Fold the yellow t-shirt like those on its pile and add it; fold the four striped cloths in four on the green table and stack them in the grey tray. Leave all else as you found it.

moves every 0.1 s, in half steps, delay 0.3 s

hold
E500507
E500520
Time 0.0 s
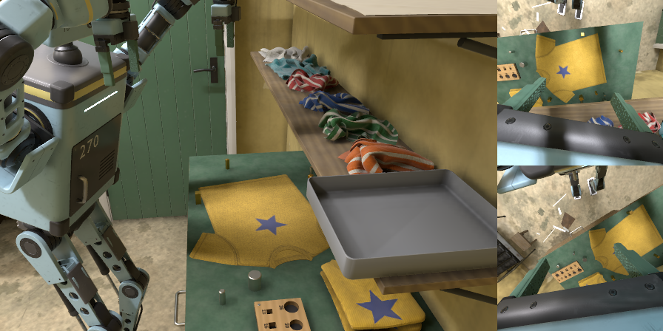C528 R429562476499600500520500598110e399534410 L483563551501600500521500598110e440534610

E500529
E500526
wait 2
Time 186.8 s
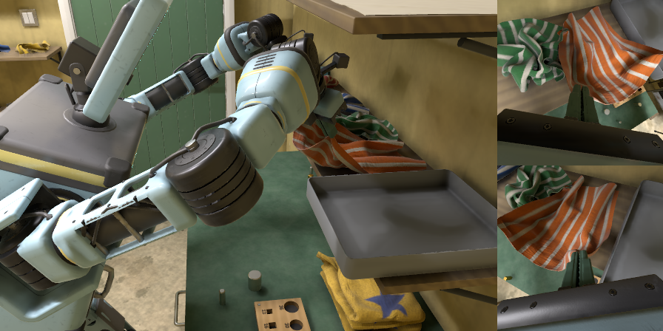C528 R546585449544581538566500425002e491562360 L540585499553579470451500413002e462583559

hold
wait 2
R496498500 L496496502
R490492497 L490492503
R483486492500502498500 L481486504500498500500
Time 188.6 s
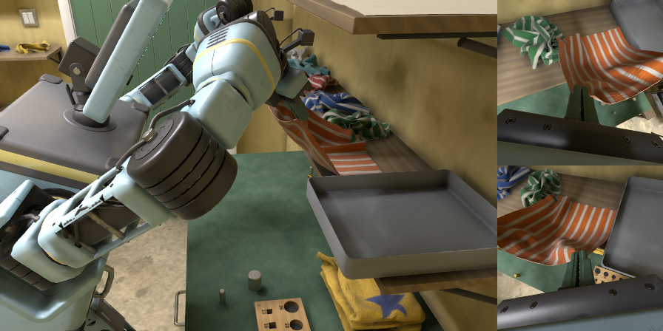C528 R528573443549579537560500420002e483553352 L522573503556579475458501409002e454578564

hold
hold
hold
B498500500
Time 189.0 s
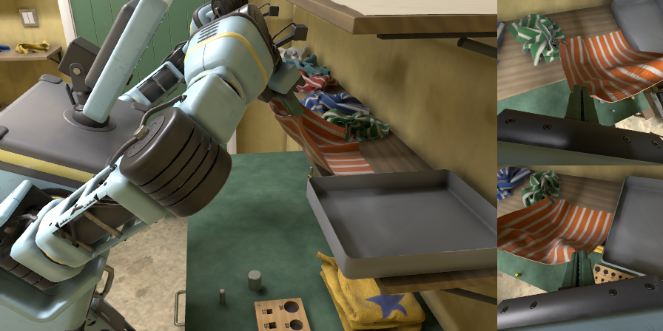C528 R526571442550579536559500419002e481552351 L519571504556579475459500409002e452576564

B488500500
B472500500
L490496499500500498500 B458500501
B451500501
B452500501
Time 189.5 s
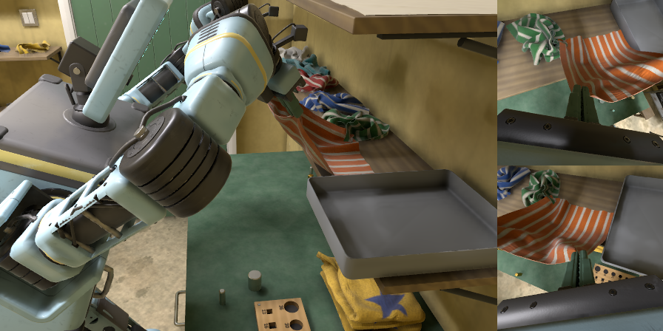C528 R525571442549579536559500419002e479552351 L519571504555579475459500409002e450576564

B461500501
L510506501 B477500500
R512506501
hold
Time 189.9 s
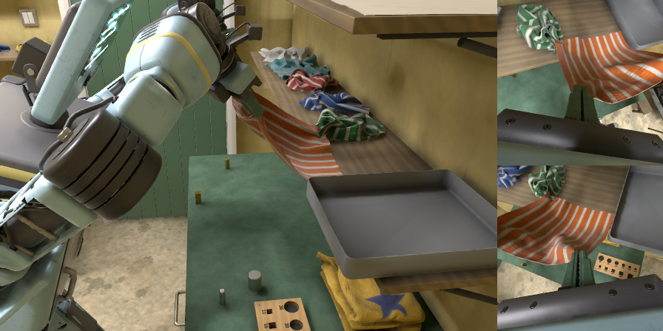C528 R503570440550579536559499420002e460552349 L496570502557579475459501409002e430576562

hold
hold
hold
hold
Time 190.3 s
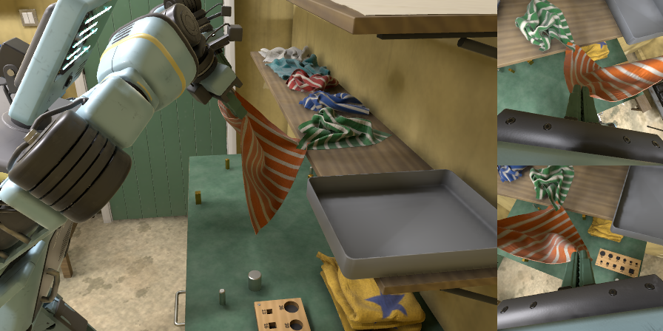C528 R498571439550579536559500419002e454552348 L492571501556579475459500409002e424576562

hold
hold
hold
hold
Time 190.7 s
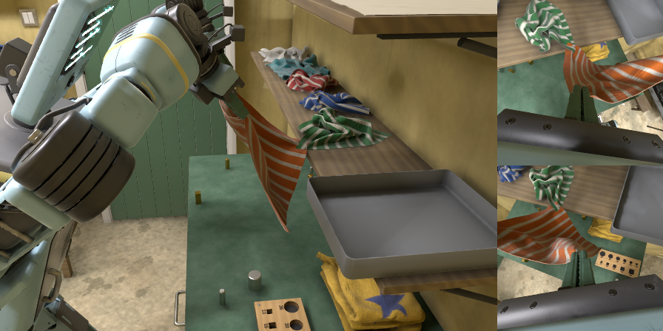C528 R498571439550579536559500420002e454552348 L492570501556579475459501409002e424576562

hold
hold
hold
hold
